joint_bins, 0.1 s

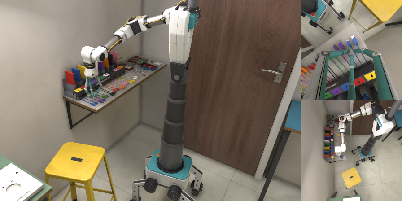R joints 70 10 -101 84 71 -74 63, 545 74 870, 0 0 -100, 96 27 0, 12, tips 0 -12 199, 11 6 200, -11 6 200. Torso joints 521. Base. Camera -278 1327 1737, 27 -81 -52, -94 -34 4

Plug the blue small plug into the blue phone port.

126 126 126 124 126 129 129 19 128 128 128 128 128 128 128 128 128 128 128 128 128
